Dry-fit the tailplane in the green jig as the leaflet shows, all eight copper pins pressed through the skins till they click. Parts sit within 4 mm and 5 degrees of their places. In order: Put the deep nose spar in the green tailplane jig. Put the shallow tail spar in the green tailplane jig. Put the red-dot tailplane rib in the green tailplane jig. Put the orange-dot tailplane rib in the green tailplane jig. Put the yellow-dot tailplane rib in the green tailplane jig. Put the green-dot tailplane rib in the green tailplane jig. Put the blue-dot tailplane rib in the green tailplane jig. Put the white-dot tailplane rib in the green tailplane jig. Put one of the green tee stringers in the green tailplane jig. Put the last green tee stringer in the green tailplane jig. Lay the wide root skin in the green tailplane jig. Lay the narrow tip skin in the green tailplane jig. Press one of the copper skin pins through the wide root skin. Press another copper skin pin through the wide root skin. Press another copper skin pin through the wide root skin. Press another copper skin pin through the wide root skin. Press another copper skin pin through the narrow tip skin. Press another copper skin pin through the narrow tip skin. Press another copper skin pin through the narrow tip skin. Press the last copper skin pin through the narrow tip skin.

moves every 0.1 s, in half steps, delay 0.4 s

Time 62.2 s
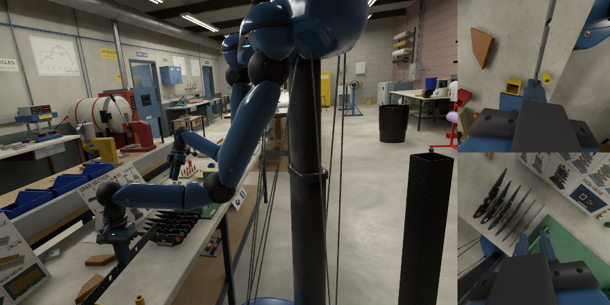C514 R420607573472594481444500583026e505581555 L406626438500600500598500478004e485571444

B483450469
B482450468
B483450468
B483450469
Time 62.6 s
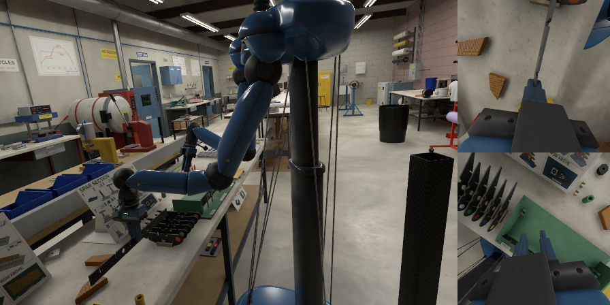C514 R431607604470594483452500588026e514581579 L404626471500600499595500469004e484571470

B483450469
B483451469
B484453470
B485456472
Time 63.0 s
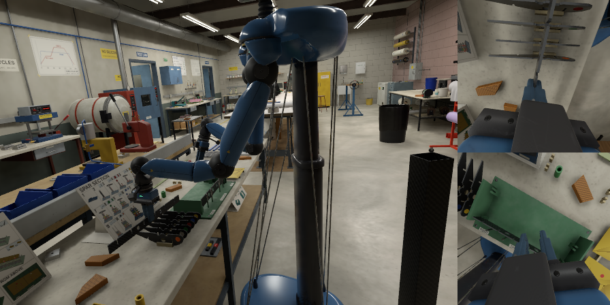C514 R446607637469594486461500592026e527581604 L407626507500600499592500460004e486571498

B486458474
B487461476
B488464478
B489467479
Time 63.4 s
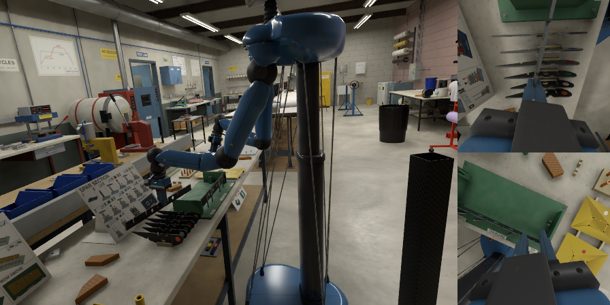C514 R464607668468594489469500595026e541581627 L412626542500600499588500452004e491571525

B490471482
B492475484
B494480487
B495484490
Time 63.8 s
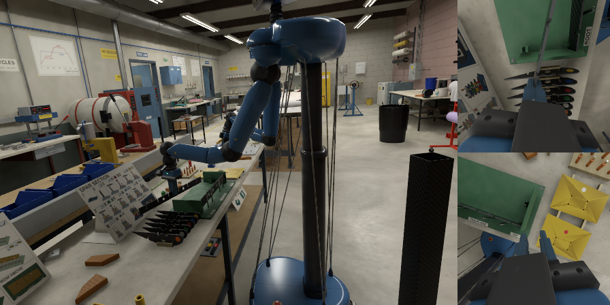C514 R480607691467594492477500597026e554581644 L419626570500600499584500445004e496571547

B496489493
B498493496
hold
hold
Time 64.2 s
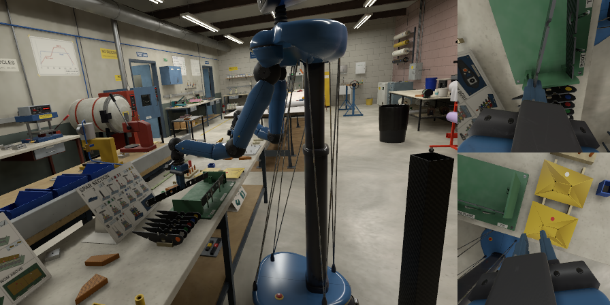C514 R492607705466594493481500598026e563581655 L425626588500600499581500441004e500571561

L502502511500498500500
L507504528500494500500
L515508556500488500500
L521510581500484500500
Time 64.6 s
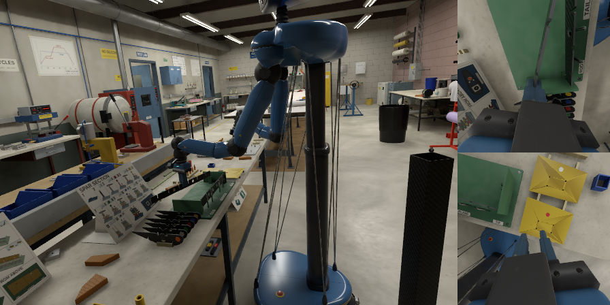C514 R495607709466594494483500599026e565581658 L427626592500600499580500440004e502571565

L525512597500480500500
L524514601502478501500
L525516597502480501500
L520514586501482498500
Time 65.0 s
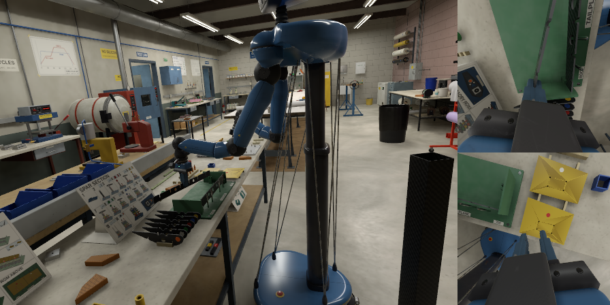C514 R495607709467594494483500599026e565581658 L428627598500600500583500444004e502571567

L516508562501488498500
L511504538502492501500
L505502516
hold
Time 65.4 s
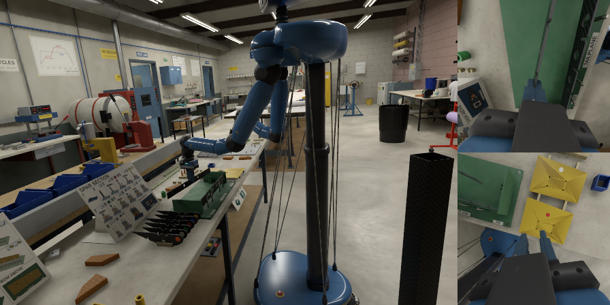C514 R495607709466594494483500599026e565581658 L434631620499600499591500458004e501568576

hold
hold
L500498500
hold
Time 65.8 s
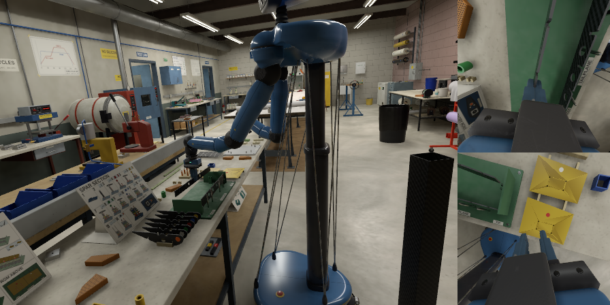C514 R495607709466594494483500599026e565581658 L436632630500600500593500464004e500565582

hold
hold
L502502501501500498500
L502506504505500496500
L502512504
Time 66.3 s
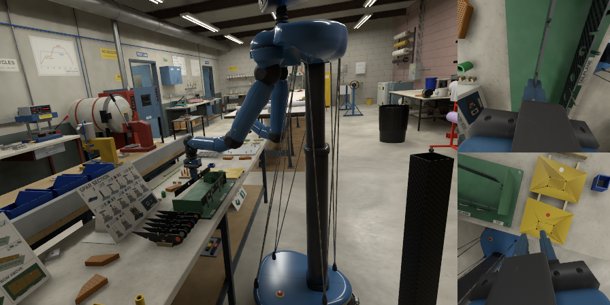C514 R495607709466594494483500599026e565581658 L436632630500600500593500464004e499565581

L502516501504500498500
L501514498503500500500
L499508494
L499504494
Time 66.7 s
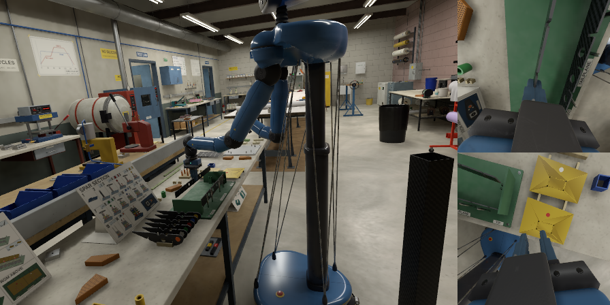C514 R495607709466594494483500599026e565581658 L436633630501600502593500464004e499565581

L499502494
hold
hold
hold
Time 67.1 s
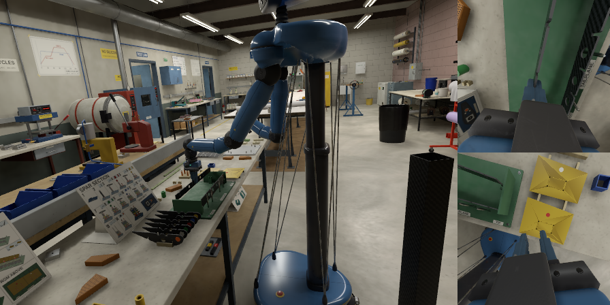C514 R495607709466594494483500599026e565581658 L436636630501600503593500464004e499565581

hold
hold
hold
hold
L500502497
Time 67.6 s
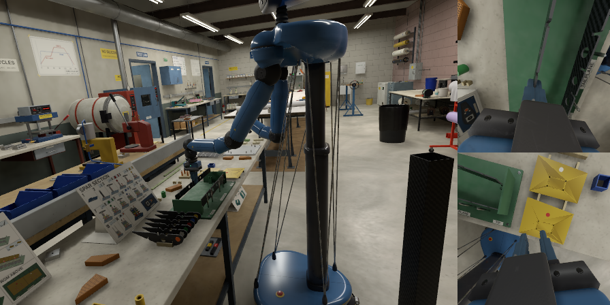C514 R495607709466594494483500599026e565581658 L436636630501600503593500464004e499565581

L500504500497500500500
L500512500496500502500
L500520500496500502500
L500526500496500502500
L500526500
L500524500
L500520500500500500500
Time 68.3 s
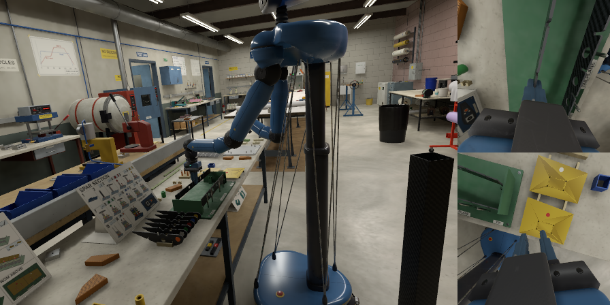C514 R495607709466594494483500599026e565581658 L436638630501600502593500464004e499565582

L501516498
L500510500
hold
hold
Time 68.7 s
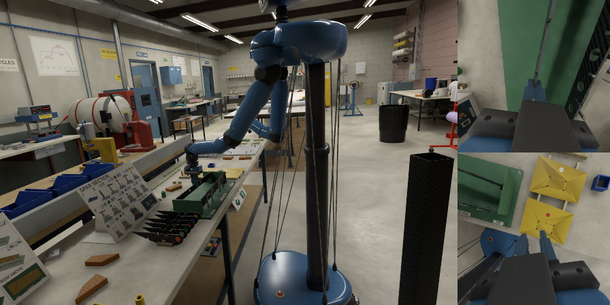C514 R495607709466594494483500599026e565581658 L436643630500600500593500464004e497563583

hold
hold
hold
L501502498499500502518
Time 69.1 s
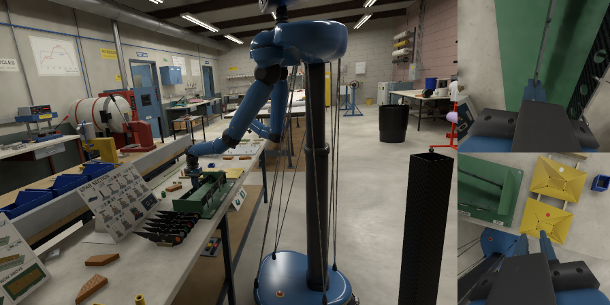C514 R495607709466594494483500599026e565581658 L436646630500600500593500464004e496562584

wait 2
L501502498498500499500
L500500500
hold
L500494500
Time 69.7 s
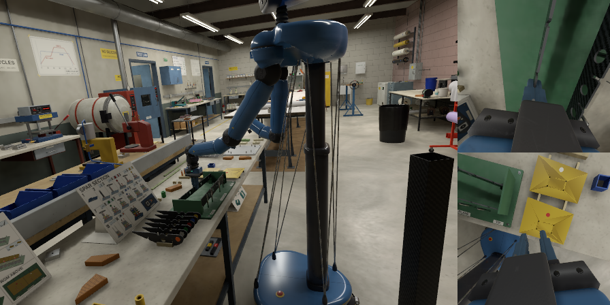C514 R495607709466594494483500599026e565581658 L436646630499600500593501464004e497563584

L500488500
L501474498
L501454496500498500500
L498438486500492500500
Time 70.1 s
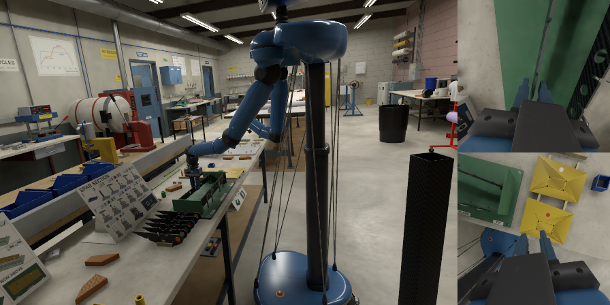C514 R495607709466594494483500599026e565581658 L436646630500600499593500464022e497562584

L495430474502484501500
L493438457503476502500
L492456441504470501500
L491478433504464501500
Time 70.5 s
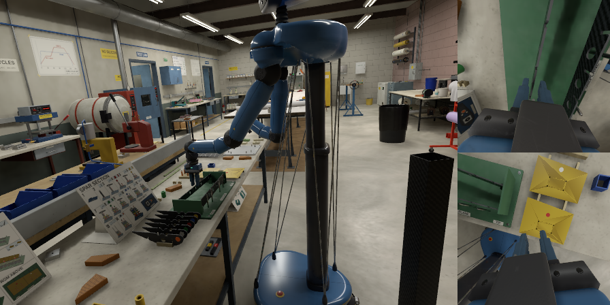C514 R495607709466594494483500599026e565581658 L436638629500600500594500465022e498564582

L491496433503462502500
L491506433503464502500
L488508433504464501500
L488508433506464502500
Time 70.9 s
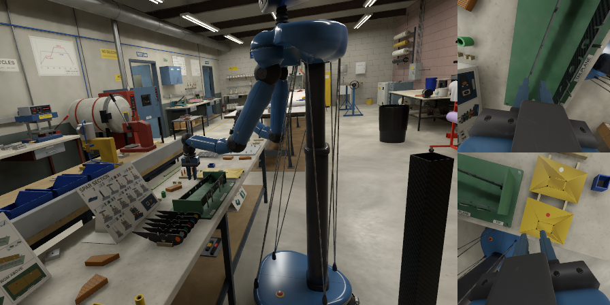C514 R495607709466594494483500599026e565581658 L434627619498600502599502484022e502569575

L489508432505464504500
L489508432503462502500
L489508432503462502500
L491510433505464504500
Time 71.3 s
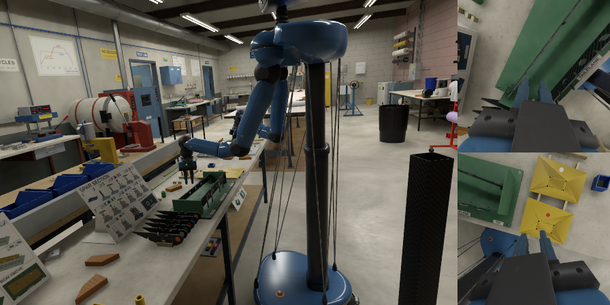C514 R495607709466594494483500599026e565581658 L432628604496600505599503513022e506573567

L491510433505464504500
L489508432503464502500
L488508433503464502500
L488508433503464502500
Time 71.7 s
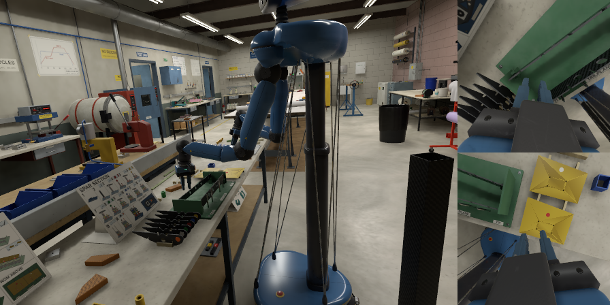C514 R495607709466594494483500599026e565581658 L430630589492599507591505540022e510575561

L489508432505464504500
L489506432505464504500
L489508432503462502500
L489508432503462502500
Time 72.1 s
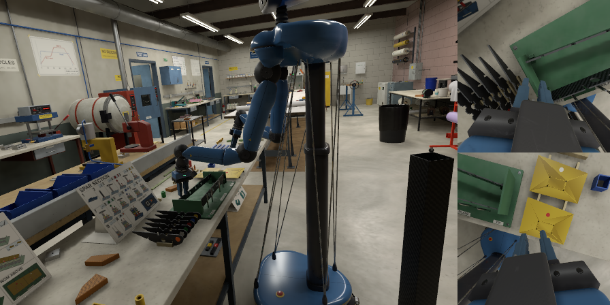C514 R495607709466594494483500599026e565581658 L427632574488599507577504564022e512577556

L489508432506464502500
L490508434505466504500
L492508438503468502500
L493506450502474501500
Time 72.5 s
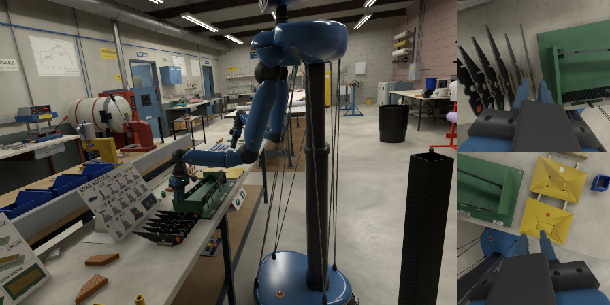C514 R495607709466594494483500599026e565581658 L425633559484598507556503583022e514577552

L494502468502482501500
L498500483500490500500
L499500494500496500500
hold
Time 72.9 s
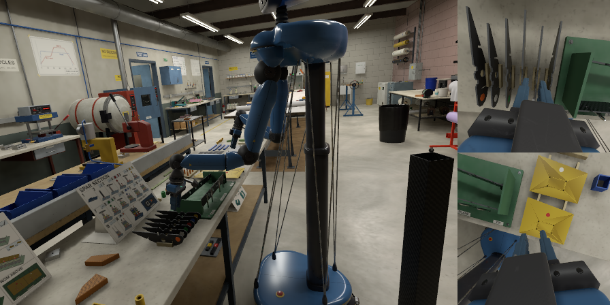C514 R495607709466594494483500599026e565581658 L423635545481598506533501594022e514577548

L500500500
hold
hold
hold
L498512496
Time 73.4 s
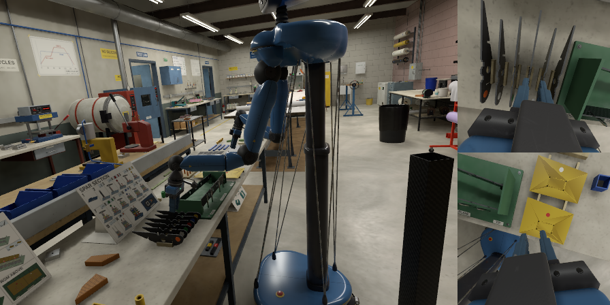C514 R495607709466594494483500599026e565581658 L422636542480598505527500596022e513577547

L497526490
L497544488
L498556489
L500552493
L501540496
L501524498
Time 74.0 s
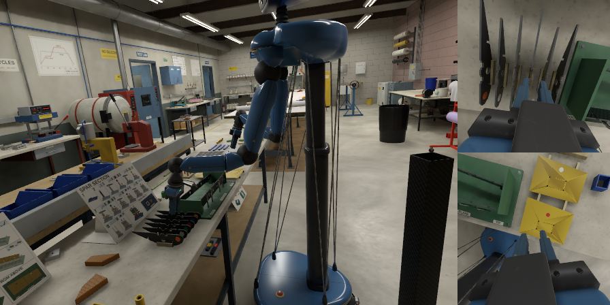C514 R495607709466594494483500599026e565581658 L422639541480598505527500596022e512577547

L500512500
hold
L500500500
hold
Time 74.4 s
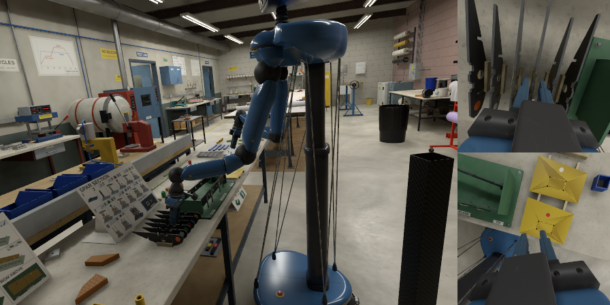C514 R495607709466594494483500599026e565581658 L421650539480598505527500596022e511576546

hold
L500500500500500500478
hold
hold
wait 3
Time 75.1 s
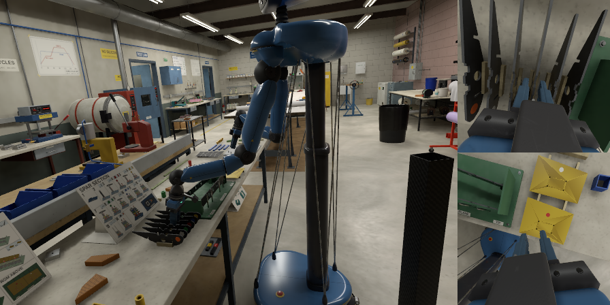C514 R495607709466594494483500599026e565581658 L421651539480598505527500596022e510576546

L500494500
L500486500
L500470500
L500450500
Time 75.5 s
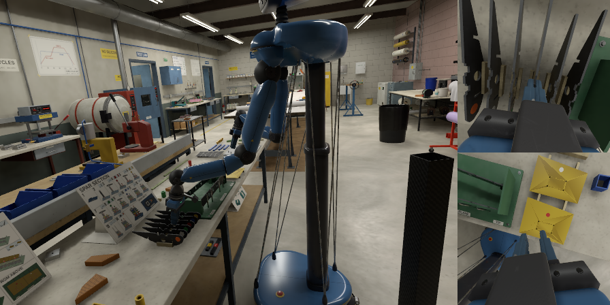C514 R495607709466594494483500599026e565581658 L421651539480598505527500596004e510576546

L504432505
L506420512
L513426530
L522444554
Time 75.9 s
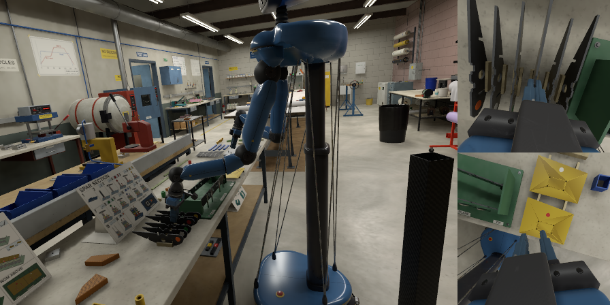C514 R495607709466594494483500599026e565581658 L421647539480598505527500596004e511576546

L531466579
L537480593
L539488600
L538492602
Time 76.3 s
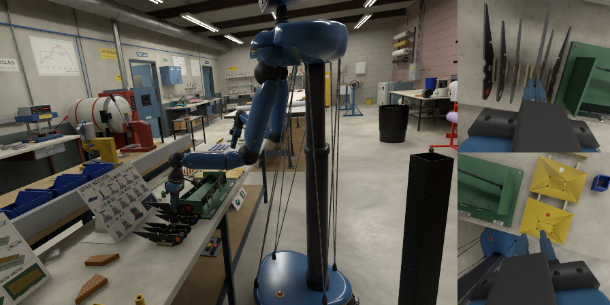C514 R495607709466594494483500599026e565581658 L423631544480598505527500596004e514577547

L537500596
L535510589
L528514572
L518510549
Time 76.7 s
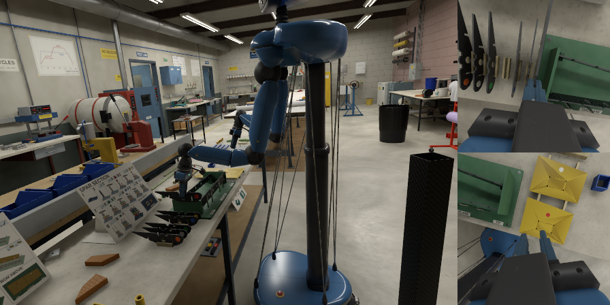C514 R495607709466594494483500599026e565581658 L431627564480598505527501596004e521579552

L509506524
L504504508
hold
hold
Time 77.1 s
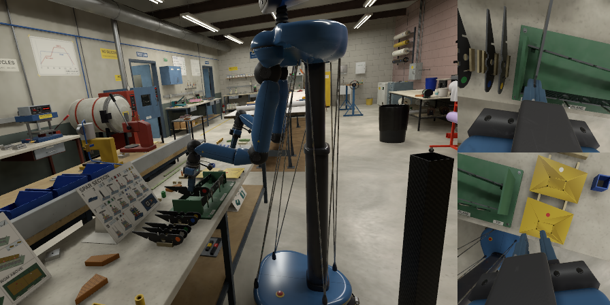C514 R495607709466594494483500599026e565581658 L438628582480598505527501596004e525580555

hold
hold
hold
hold
L500502500
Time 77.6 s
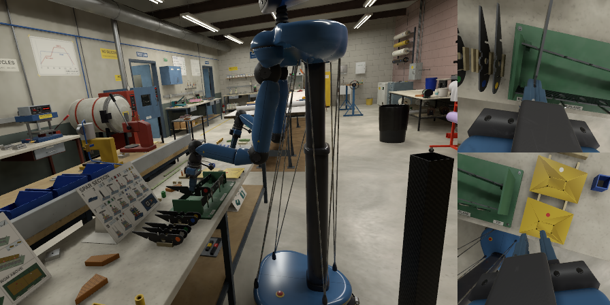C514 R495607709466594494483500599026e565581658 L439629584480598505527500596004e526580555

L500508500
L498518499
L498526499
L500530500
L500534500
L502532501
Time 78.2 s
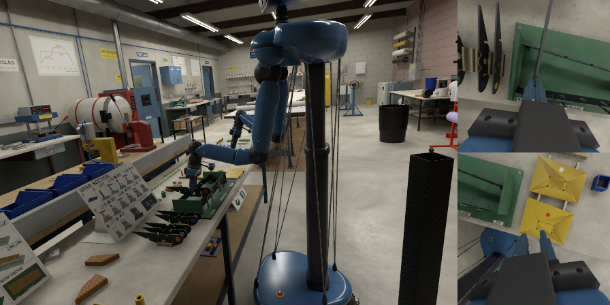C514 R495607709466594494483500599026e565581658 L439631584480598505527500596004e526580555

L501526498
L501522498
L500520500
L500518500
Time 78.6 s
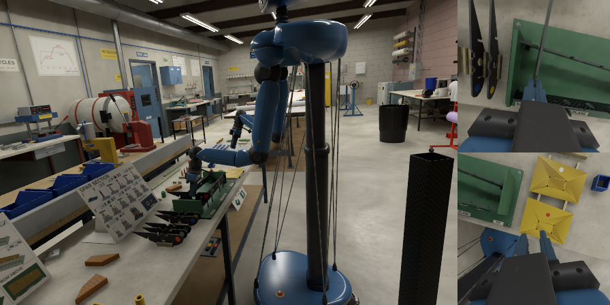C514 R495607709466594494483500599026e565581658 L439638584480598505527500596004e526580555

L500518500
L500512500
L500508500
hold
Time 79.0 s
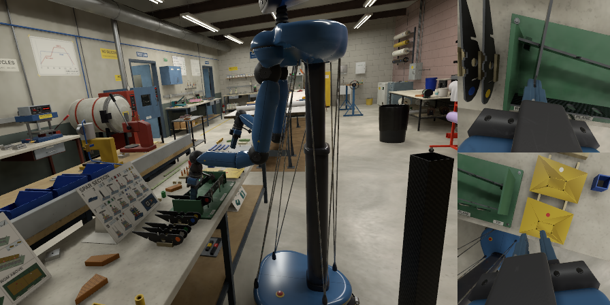C514 R495607709466594494483500599026e565581658 L439643584480598505527500596004e526580555

hold
hold
hold
hold
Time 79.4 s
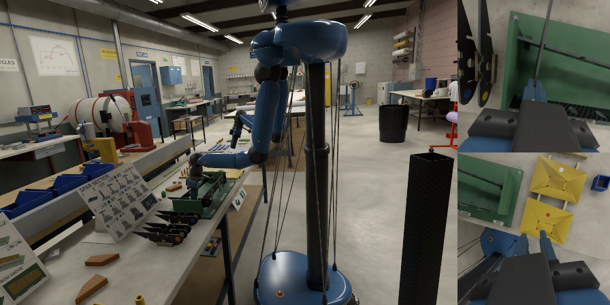C514 R495607709466594494483500599026e565581658 L439645584480598505527500596004e526580555

L500502500500500500522
hold
hold
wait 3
L500496500
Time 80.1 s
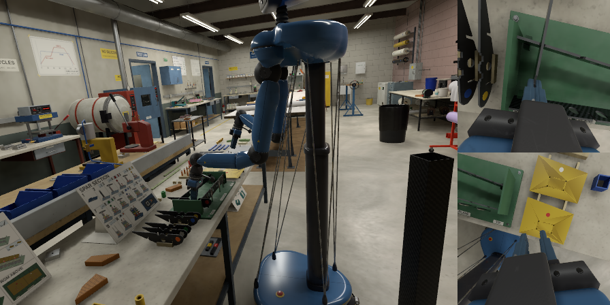C514 R495607709466594494483500599026e565581658 L439645584480598505527500596004e526580555

L500490500
L501478498
L500460497
L495452484
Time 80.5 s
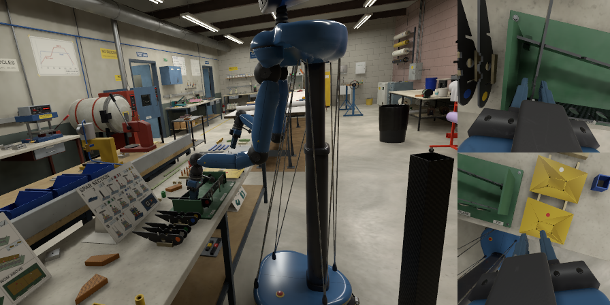C514 R495607709466594494483500599026e565581658 L439646584480598505527500596026e526580555

L488454463
L479466441
L472484421
L467496407
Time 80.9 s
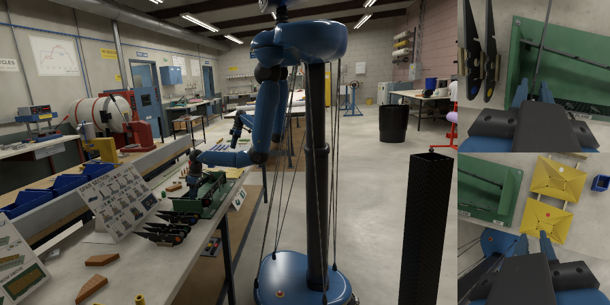C514 R495607709466594494483500599026e565581658 L438639583480598505527500596026e526580555

L467502405
L467502405
L467504405
L465504403
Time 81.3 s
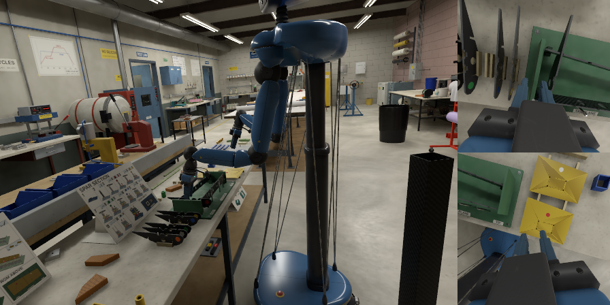C514 R495607709466594494483500599026e565581658 L434633569480598506527500596026e524580553

L467504405
L467504405
L465504403
L467502407
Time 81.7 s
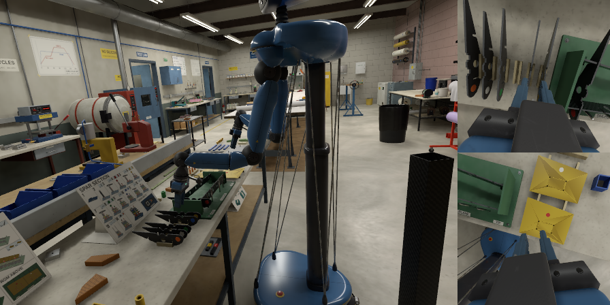C514 R495607709466594494483500599026e565581658 L426634548480598506527500596026e518579549

L470502414
L478502430
L485500454
L491500476
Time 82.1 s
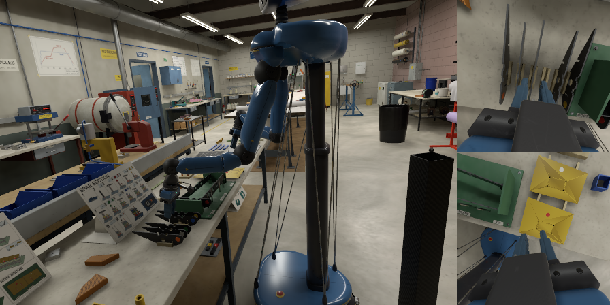C514 R495607709466594494483500599026e565581658 L418635526480598506527500596026e509575543

hold
hold
hold
hold
